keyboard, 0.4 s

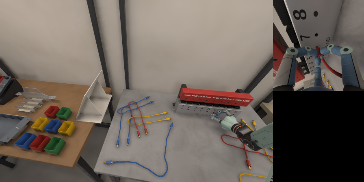R 553 638 479, -11 39 91, -54 75 -39, 11, tips 0 -10 129, 14 5 131, -14 6 131. Base. Camera 1561, 0 66 75, 100 0 0

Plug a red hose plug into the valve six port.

> d1 f1 w5 e1 x11 thumb 0 -1 1 index 0 1 1 middle -1 1 1
